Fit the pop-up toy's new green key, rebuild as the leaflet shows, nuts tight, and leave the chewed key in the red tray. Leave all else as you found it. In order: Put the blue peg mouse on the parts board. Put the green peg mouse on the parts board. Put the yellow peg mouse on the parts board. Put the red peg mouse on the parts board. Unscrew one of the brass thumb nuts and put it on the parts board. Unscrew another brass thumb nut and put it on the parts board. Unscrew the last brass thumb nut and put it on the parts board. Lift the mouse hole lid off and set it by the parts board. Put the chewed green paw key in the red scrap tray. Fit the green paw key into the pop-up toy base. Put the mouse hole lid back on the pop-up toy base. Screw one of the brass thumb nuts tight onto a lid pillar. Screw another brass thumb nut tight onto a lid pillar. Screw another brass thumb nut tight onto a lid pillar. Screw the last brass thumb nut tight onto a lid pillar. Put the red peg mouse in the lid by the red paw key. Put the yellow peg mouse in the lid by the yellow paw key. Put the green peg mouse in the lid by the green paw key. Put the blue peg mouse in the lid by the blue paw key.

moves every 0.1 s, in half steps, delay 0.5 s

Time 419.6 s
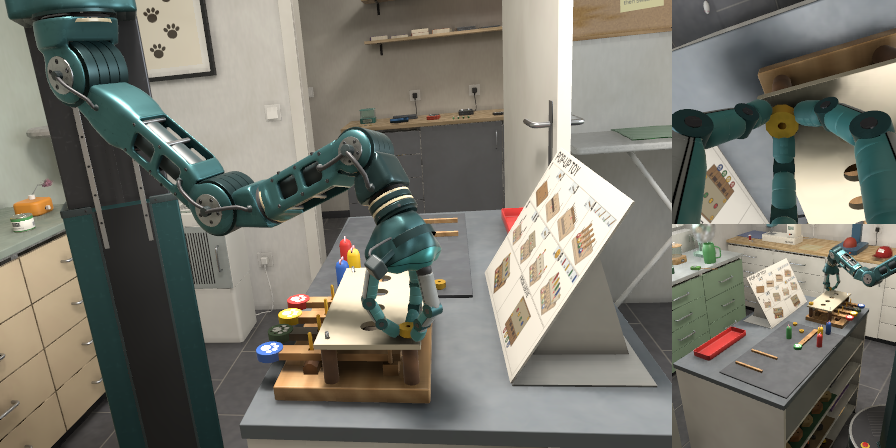C516 R515589421499600500437499578020t500480652i515509651m485509652e450550466

R502500499499622502500t500500501i498499501m501500500
R502498499499614502500t500503499i497499499m504498498
R500498500498604501500t500507497i492496497m509495496
R498498499498568501500t500504500i498499500m500500501
R498498499t500501500i499500500m501499500
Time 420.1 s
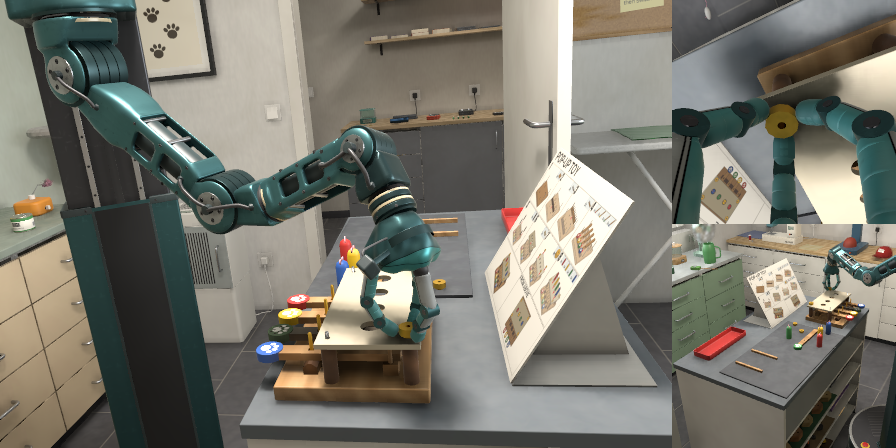C516 R515589421500600501464499593025t500477652i517510652m482510652e450549466

R498498501500472500500t500504499i495497498m507496497
R498500501500430500500t500507496i490494495m512493494
R498500501500404500500t500506497i492495496m509495495
R498500501500390500500t500507497i491495496m510494495
R498500501500380500500i490495495m511494494
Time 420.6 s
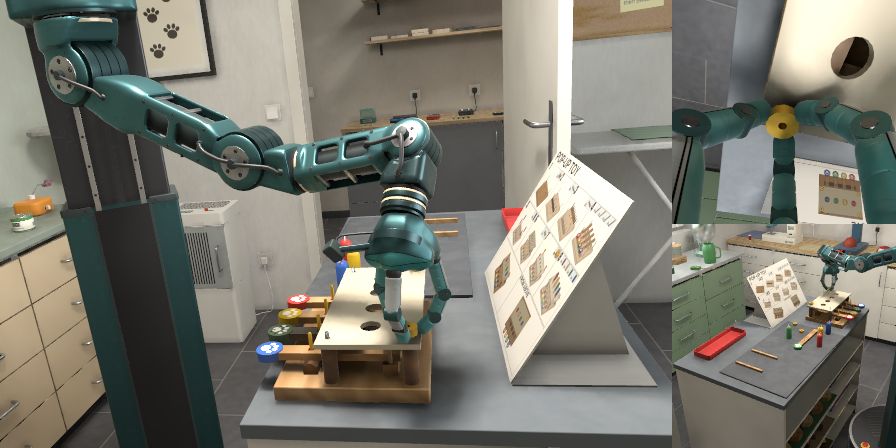C516 R515588421500600500544500590022t500479652i516509652m483510653e462532464

R498500501500376500500t500508497i490494495m511494494
R499498498499396498500t500505498i494497497m507496497
R499498498501440498500t500501500i499500500m501499500
R500498500501498498500t500499500i501501500m499500500
R500500500499560498500t500498500i501501500m499501500
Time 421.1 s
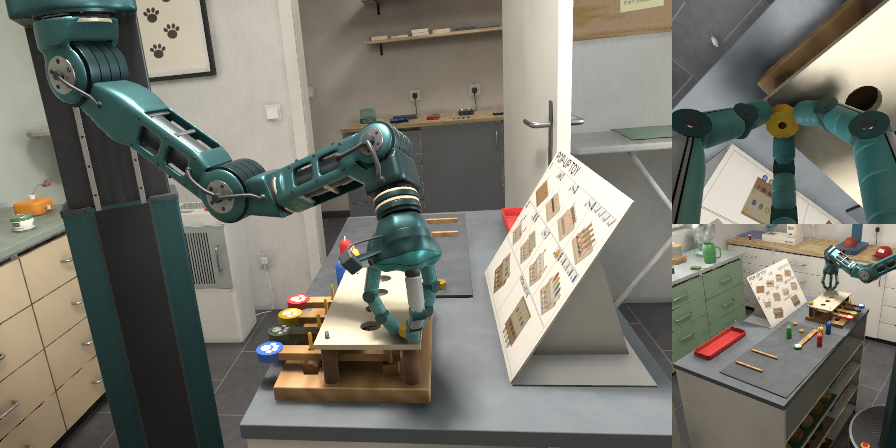C516 R515589421499600500474499597020t500480652i515509651m484509652e454545466

R500500500500602500500t500498500i502501500m498501500
R502500501500618500500t500498500i502501500m498501500
R502498501498620501500t500504500i498499501m503498500
R502498499498614501500
R502498499498602501500
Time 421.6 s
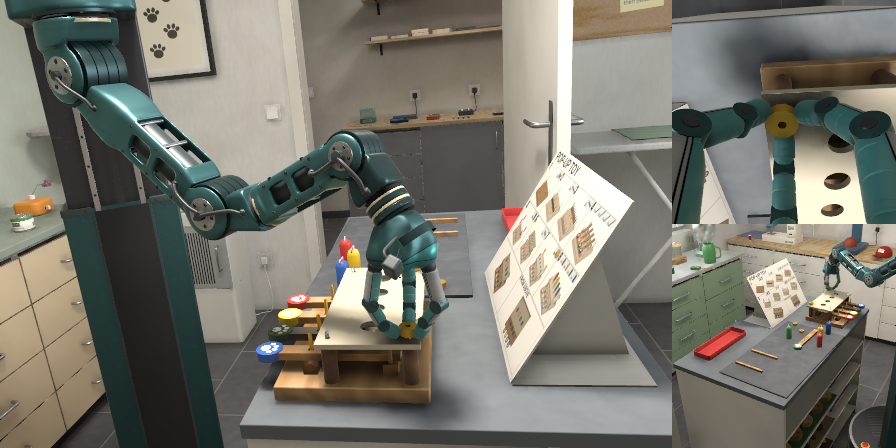C516 R515588421499600500431499573023t500479652i516509652m483510652e448551464

R500498500498564501500t500502499i498499498m503498498
R498498501500520500500t500504497i492495495m507496496
R500500500500466500500t500508496i488493493m512493493
R499498498500426500500
R498498501500402500500
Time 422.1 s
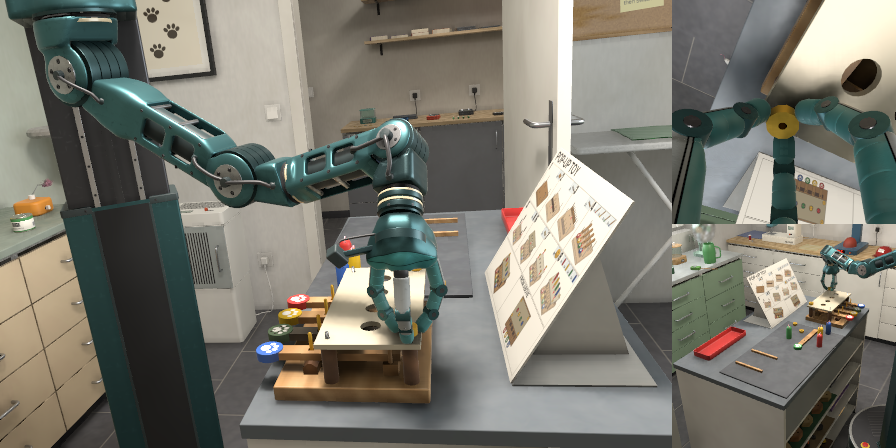C516 R515588421500600500527500596022t500480653i517510653m483510653e459539466

R498498499500390500500
R500498500500382500500
R500498500500378500500
R500498500499400498500t500504498i494496497m506497497
R500498500501446498500t500501500i499500500m501500500
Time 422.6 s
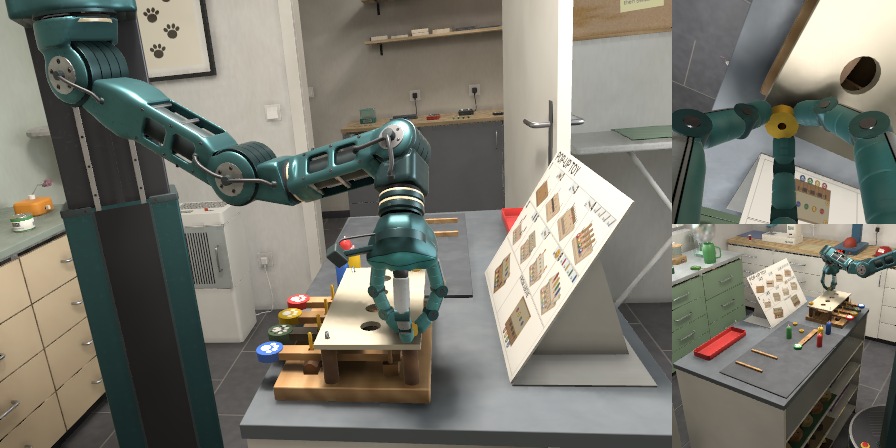C516 R515589421500600500512500599020t500480652i515509652m485509652e459539466

R500498500502506499500t500499500i501500500m499501500
R500498500500568500500t500498500i501501500m499501500
R501500502500606500500i502501499m498501499
R501500502500620500500t500497500i502501500
R500500500499620502500t500499500i500500501m500500501
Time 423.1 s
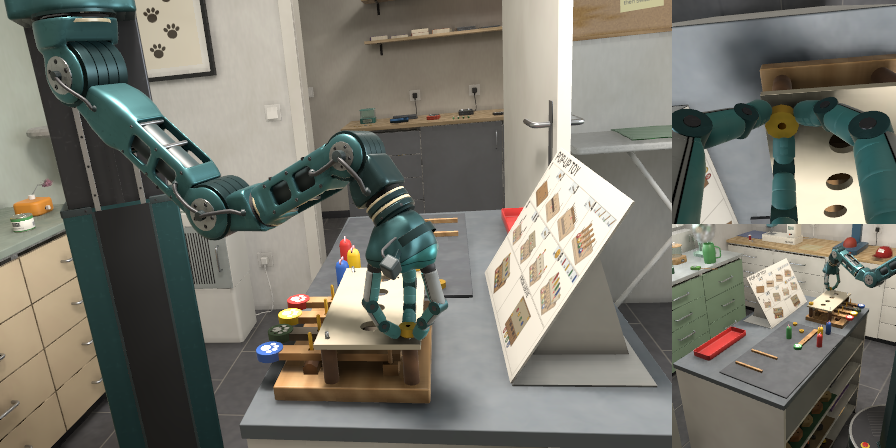C516 R515589421500600500426500567020t500480652i516509652m485509652e448551465

R499500498499614502500t500504499i495497499m505497499
R499498498498598501500t500508497i490494496m510494496
R499498498498560501500t500501500i499499500m499500500
R499498498498514501500i499499500m502499499
R498498501500462500500t500503499i494497497m507496497
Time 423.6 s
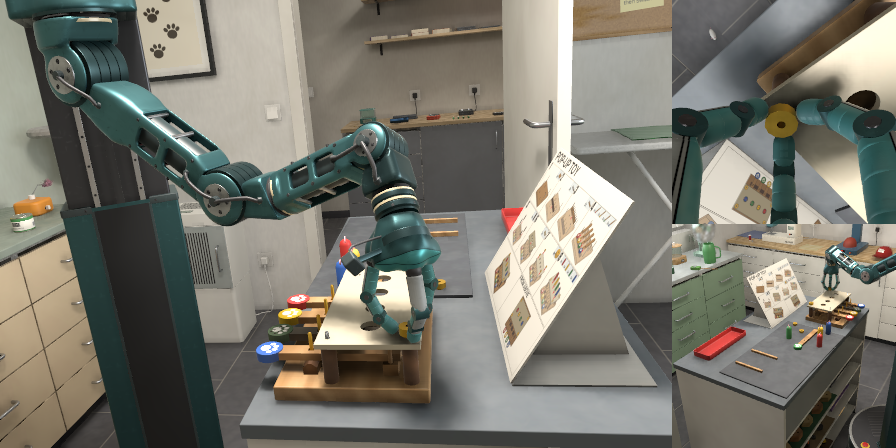C516 R515588421500600501489499599026t500477652i518510652m482510651e453547466

R498500501502424499500t500505498i492495496m509495496
R498500499500402500500t500503499i495497498m506497498
R499500498500388500500t500504499i495497498m506497498
R499500498500380500500t500505498i494496497m507496497
R499500498499378498500t500506498i492495496m508495496
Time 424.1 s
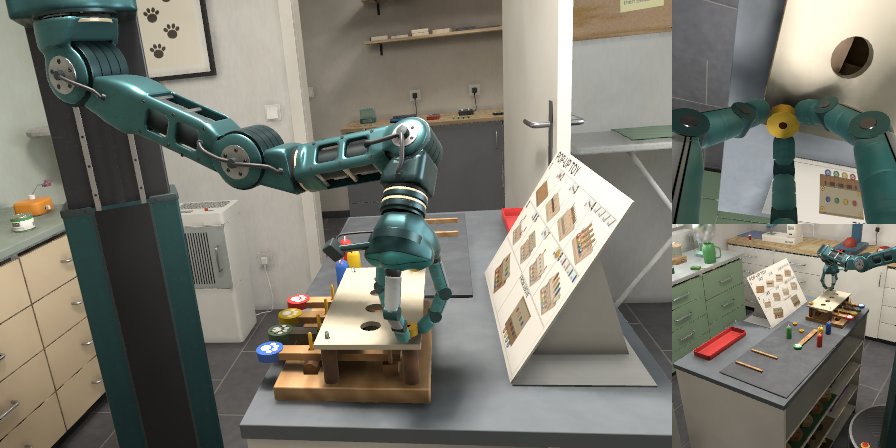C516 R515588421500600500540500592023t500478652i516509652m483510652e462532464

R499500498499404498500t500503499i496498498m504498498
R501500498499450498500t500499500i501500500m499500500
R502500499501512498500
R500500500502572499500t500498500i502501500m499501500
R502500499502608499500t500497500i502501500m498501500
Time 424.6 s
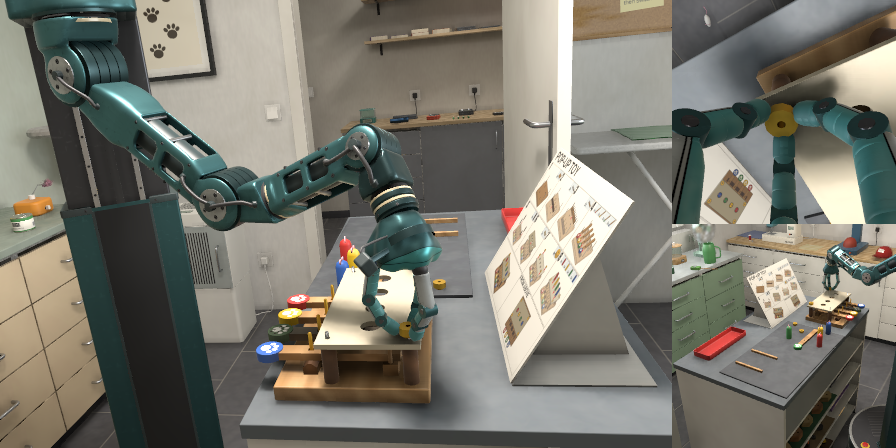C516 R515588421499600500449499586020t500479652i515509652m485509652e452548466

R502500499500622500500
R502500499498620501500t500501500i499499500m501499500
R502498501499612502500t500505499i494496498m507496498
R500498500499594502500t500509497i489494495m512493495
R498498499498556501500t500509497i489493494m512493494
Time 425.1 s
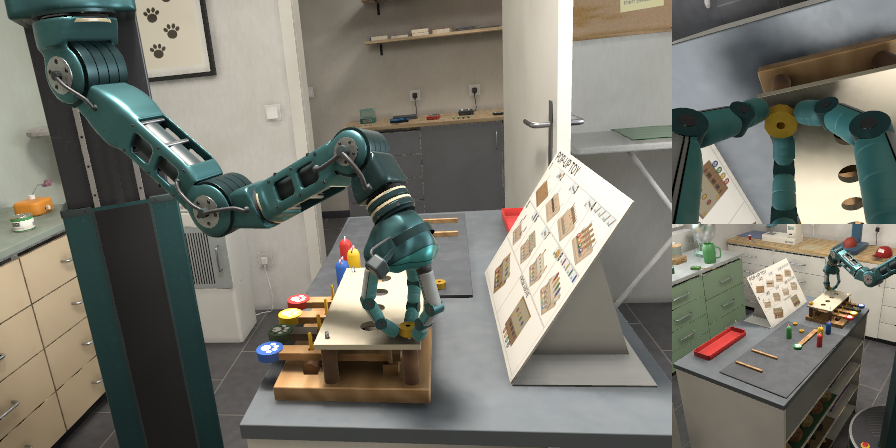C516 R515588421500600501450499586024t500477652i516509652m483510652e449550465

Rt500507497
hold
hold
R500498500500456500500
R502498499500414500500m512494494
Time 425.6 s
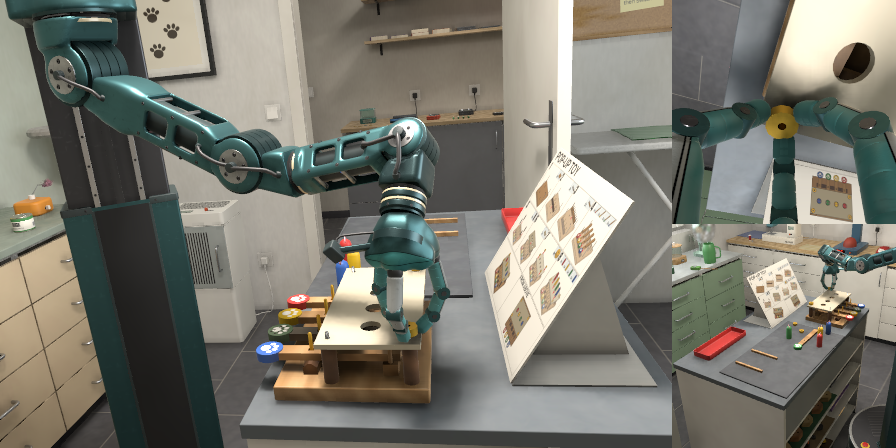C516 R515588421500600501537499593021t500479651i515509652m484509652e462534465

R500498500500390500500
R500498500502382499500
R500498500501378498500
R500498500499380498500t500506498i491495496m510495495
R500498500498414499500t500502499i496498498m504498498
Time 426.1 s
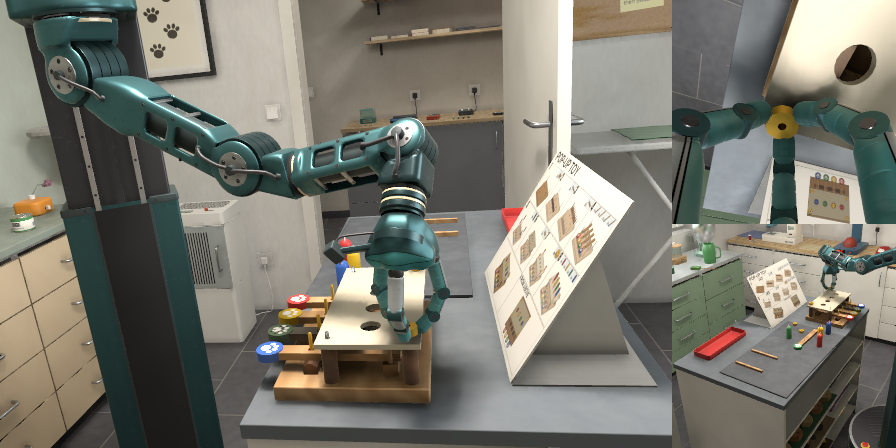C516 R515588421500600500535500594020t500480651i515508651m484509652e461535465

Rt500499500i500500499m499500500
R500498500502526499500i501500500
R501500502502580499500t500498500i501501500m499501500
R501500502500612500500t500498500i501501500m499501500
R501500502498622501500t500498501i501501500m500500501
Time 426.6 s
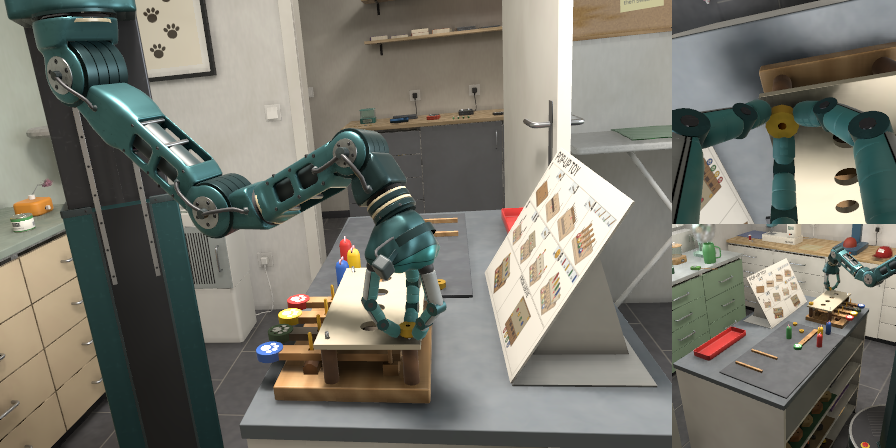C516 R515588421499600500430499572020t500480651i515509651m484509652e449551465

R502500499499620502500t500502501i501501501m503498501
R501500498499614502500m503498500
R499498498499588502500t500504501i501501501
R498498499498548501500t500505500
R496500501500498500500t500502499i496498498m505497498
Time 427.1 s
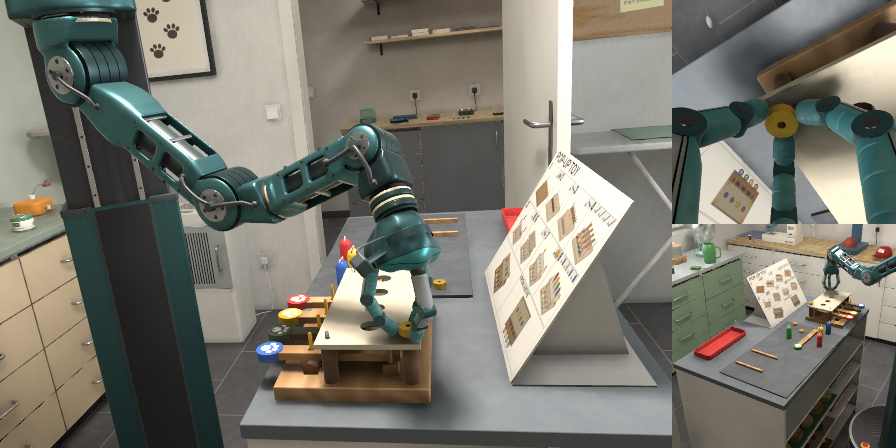C516 R515588421500600501473499596025t500477651i517510652m482510652e452548466

R498500501500448500500t500505497i492495496m510494495
R498500501500414500500
R498500501500394500500t500506497i493496497m510494495
R498498501500384500500t500507497i492495497m510494495
R498498499500378500500t500508497i491495496m511493494
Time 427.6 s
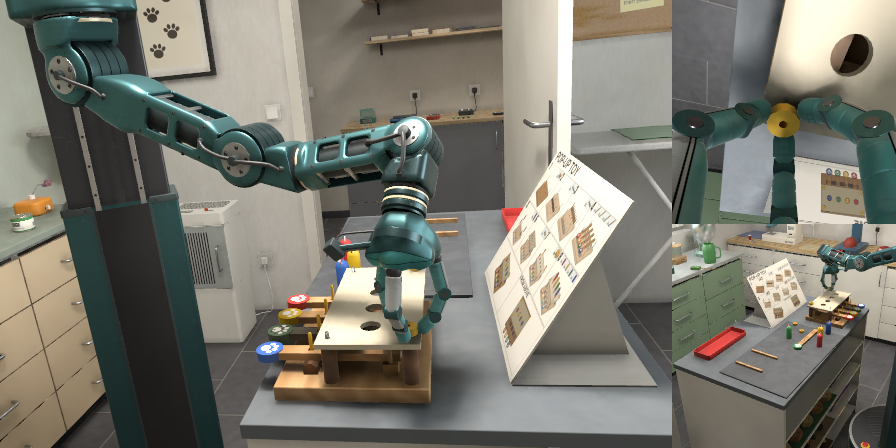C516 R515588421500600500544500590023t500480653i518511653m484509653e463531464

R498498499499384498500t500509496i490494495m512493493
R499494498499422496500
R499492498
R501494498502494499500m512493494
Rt500505497i494497497m508495496
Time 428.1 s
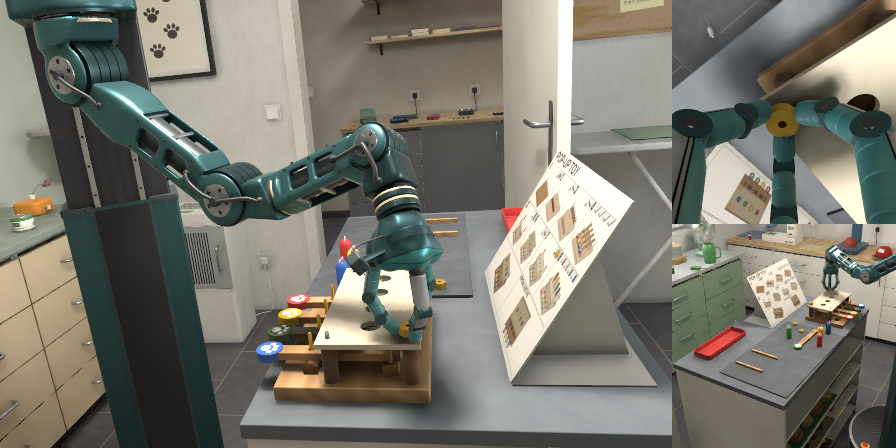C516 R515588421499600501473499596020t500480652i516509651m485508652e453547466

R500498500500500500500
R500498500m508495496
R501494502t500506498m508495496
R507466510
R518436526500498500500
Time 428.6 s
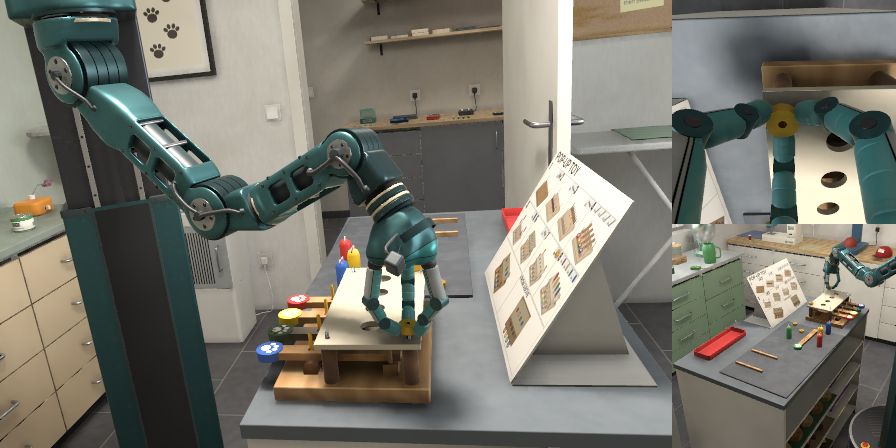C516 R515587421499600500425499566019t500480652i515509651m486508652e448551464

R537438558
R552462587500496500500
R557484604500496500500
R556494609500496500500
R550504611500496500500
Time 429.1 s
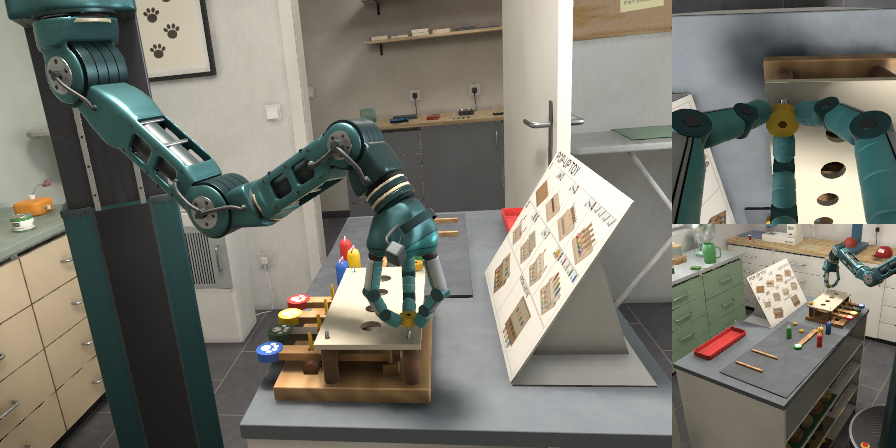C516 R515585422500600500425500566020t500480652i516509651m486508652e449550464

R544510610500496500500
R537516614500496500500
R533522615500494500500
R528526615500494500500
R524528614500496500500i494496497m508494496
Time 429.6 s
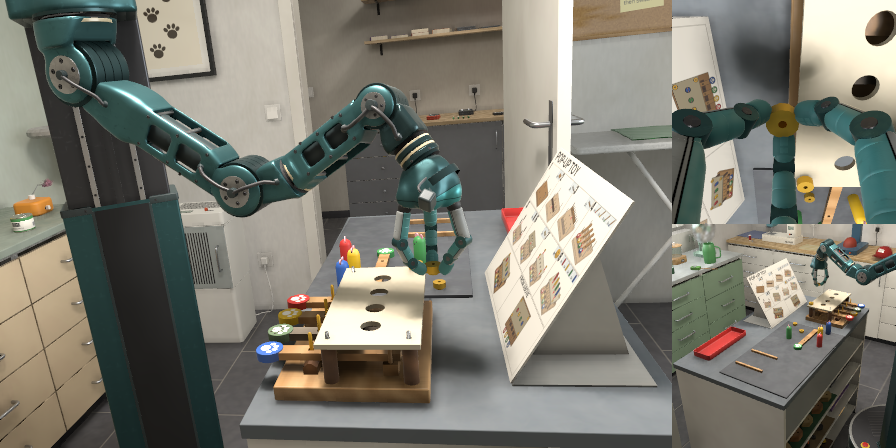C516 R529576446500600500423500564020t500480652i516509651m486508652e457545474

R518534615500496500500i494496497m507494496
R516538614500496500500i494496497m507494496
R509542612500496500500i494496497m507494496
R504546609500496500500i493495497m508493496
R496552609500496500500i494496497m507494496
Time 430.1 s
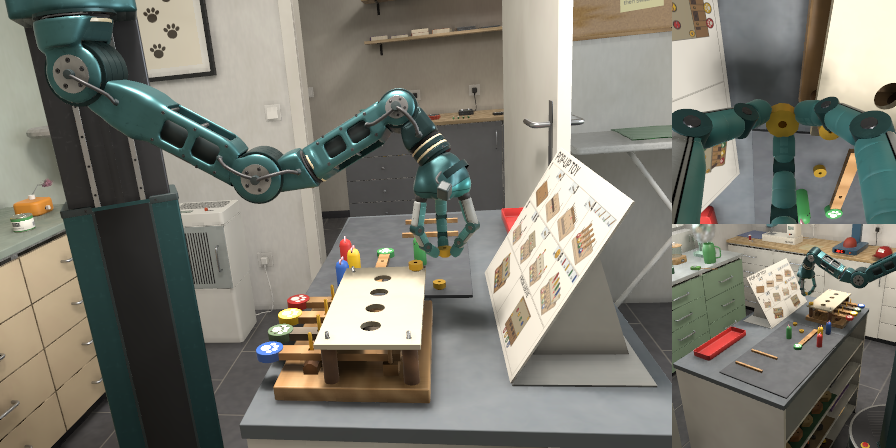C516 R538581476499600499420500560020t500480652i516509651m486508652e462544490

R492556604500496500500i493495497m508493496
R492566588i494496497m507494496
R492570569501498498500i493495497m508493496
R494562539t500507497i492494496m509492495
R498546515t500508496i491494495m511492494
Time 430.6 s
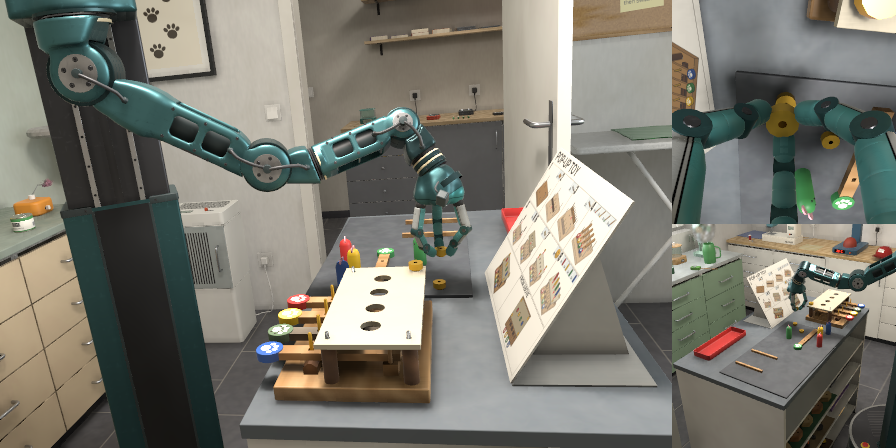C516 R541592506499600499418499558020t500480652i516509652m485508652e463543505

R501524502500500500500i490493495m511491494
Rt500507497i492494496m509492495
Rt500506498i494495497m508493496
R498500501i494496497m507493496
Ri494496497m507493496
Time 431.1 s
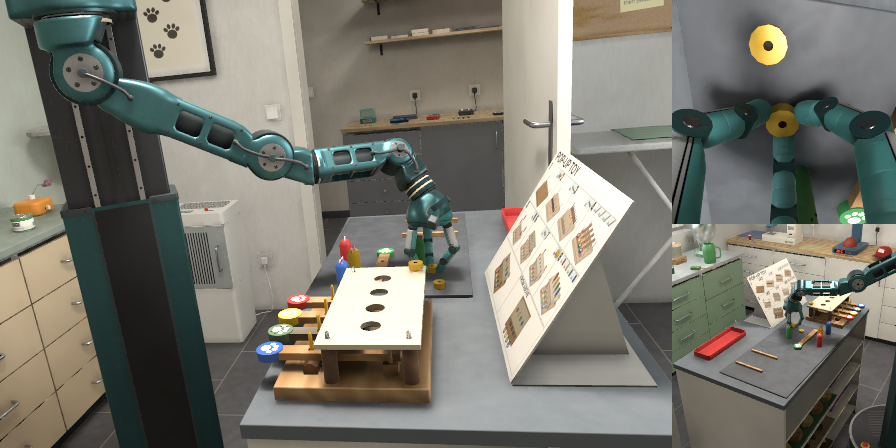C516 R539609524499600499417500556020t500480652i516509652m486508652e462540516

Rt500505498i495496498m506494497
Rt500502499i498499499m502498499
R502500499t500499500i501500500m499500500
hold
R500498500t500498500i501501500m499501500
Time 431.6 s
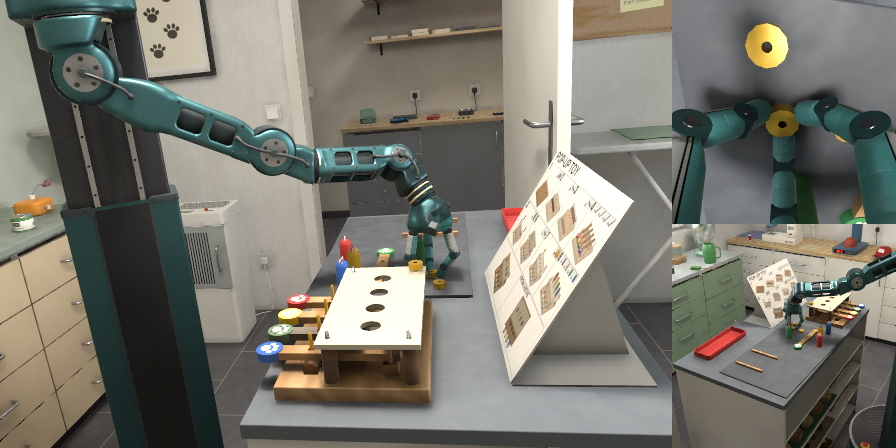C516 R539611524499600499417500556020t500480652i516509652m486508652e463538517

R499484498t500498500i502501500m498501500
R499466498t500495500i505503500m495503500
R496440493500504500500t500495500m493504499
R493418483500508500500t500497500i504502500
R487408460500518500500
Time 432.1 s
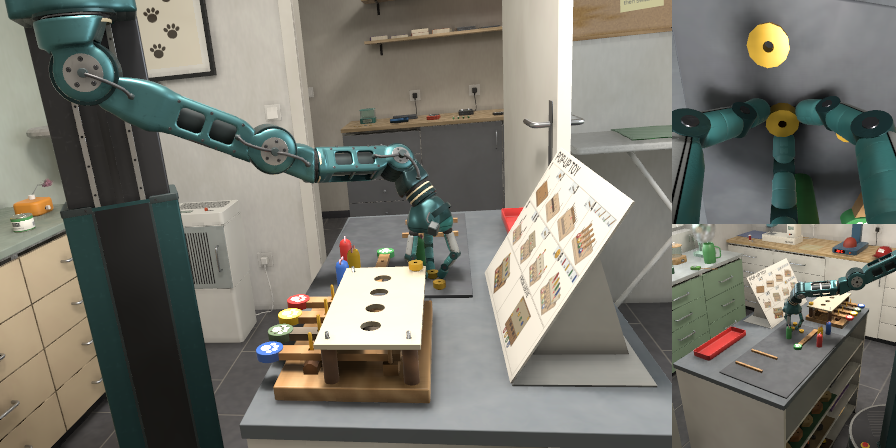C516 R540611524499600499417500556023t500478652i517510652m484509653e464537517

R480410437500530500500i502501500
R475420418501540502500
R471434406501546502500
R469454397501552502500
R465474391500554500500
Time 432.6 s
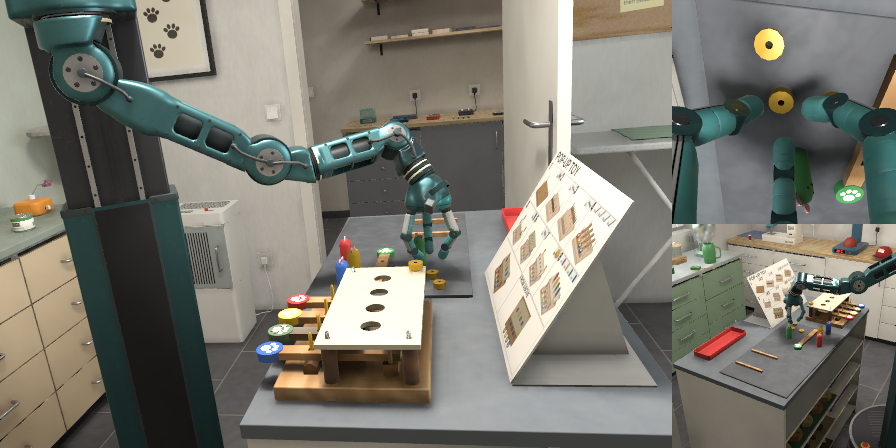C516 R539597522500600499419500559035t500473652i522513652m478513652e461542515

R468498395500552500500
R472520408501546502500
R481520441499530502500
R493510475
hold
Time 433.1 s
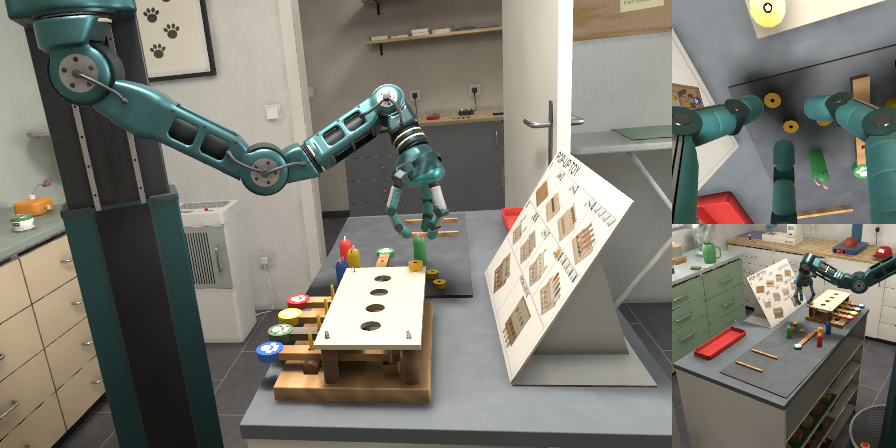C516 R531579499500600500449500586037t500473652i523513652m477513652e461545507

hold
hold
hold
hold
R500502500
